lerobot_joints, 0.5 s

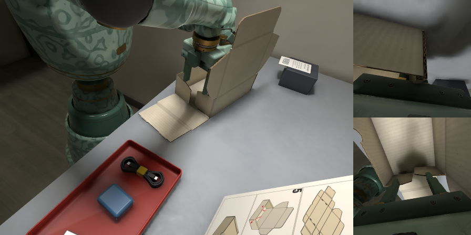R joints 99 22 -106 102 -117 87 -10, 437 -61 904, -2 2 -100, 90 -44 -2, 68. L joints 32 20 -29 104 58 -103 41, 535 147 843, 44 -20 -88, 43 90 1, 13. Torso joints 314. Base. Camera 531 -590 1263, -18 70 -69, 93 35 10
{"right_j1.pos": 98.8, "right_j2.pos": 22.1, "right_j3.pos": -106.2, "right_j4.pos": 102.1, "right_j5.pos": -116.7, "right_j6.pos": 87.2, "right_j7.pos": -9.7, "right_grip.pos": 62, "left_j1.pos": 32.1, "left_j2.pos": 20.0, "left_j3.pos": -29.4, "left_j4.pos": 103.6, "left_j5.pos": 58.2, "left_j6.pos": -103.1, "left_j7.pos": 40.7, "left_grip.pos": 12, "t1.pos": 314.0, "forward.pos": 0.0, "left.pos": 0.0, "turn_left.pos": 0.0}

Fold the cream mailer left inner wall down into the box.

{"right_j1.pos": 97.4, "right_j2.pos": 21.8, "right_j3.pos": -106.8, "right_j4.pos": 100.7, "right_j5.pos": -116.8, "right_j6.pos": 86.4, "right_j7.pos": -10.0, "right_grip.pos": 64, "left_j1.pos": 31.2, "left_j2.pos": 20.4, "left_j3.pos": -29.4, "left_j4.pos": 102.1, "left_j5.pos": 56.5, "left_j6.pos": -98.3, "left_j7.pos": 37.4, "left_grip.pos": 0, "t1.pos": 312.4, "forward.pos": -0.2, "left.pos": 0.0, "turn_left.pos": 0.0}
